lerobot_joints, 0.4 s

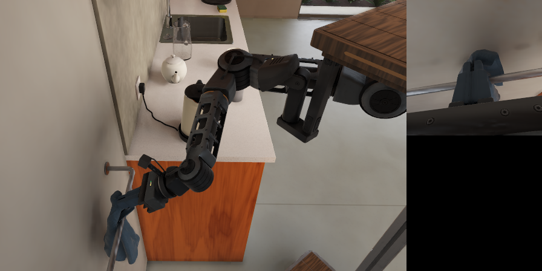R joints -27 87 -107 102 22 -71 -82, 572 653 1121, 51 68 -52, 80 -60 0, 3. Torso joints 492. Camera 66 785 1787, 59 -46 -66, -60 -80 2
{"j1.pos": -26.7, "j2.pos": 87.4, "j3.pos": -107.2, "j4.pos": 102.4, "j5.pos": 21.5, "j6.pos": -71.1, "j7.pos": -82.1, "grip.pos": 3, "t1.pos": 492.4}

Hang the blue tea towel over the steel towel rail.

{"j1.pos": -25.5, "j2.pos": 85.0, "j3.pos": -108.7, "j4.pos": 107.4, "j5.pos": 24.8, "j6.pos": -74.5, "j7.pos": -81.8, "grip.pos": 6, "t1.pos": 492.4}
